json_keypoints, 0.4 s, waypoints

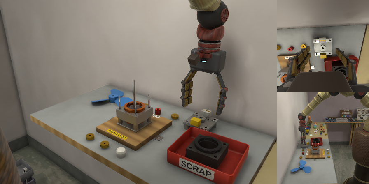R 750 34 82, -2 0 -100, 23 -97 0, 98. Camera 171 -415 422, 54 75 -38, 80 -59 -1
{"arm": {"points": [751.9, 34.3, 201.9, 736.3, 91.7, 82.2, 763.3, -22.8, 81.6]}}

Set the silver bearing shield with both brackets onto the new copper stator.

{"arm": {"points": [749.6, 35.0, 150.3, 735.7, 92.2, 30.3, 762.7, -22.2, 30.2]}}
